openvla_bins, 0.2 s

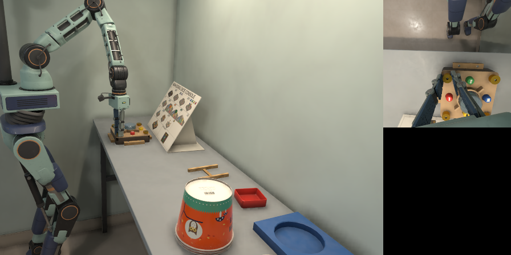R -351 19 1423, -7 95 30, -66 -27 70, 25. Base. Camera 543, 7 -95 -31

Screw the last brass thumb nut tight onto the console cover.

128 127 128 125 154 137 28 128 128 128
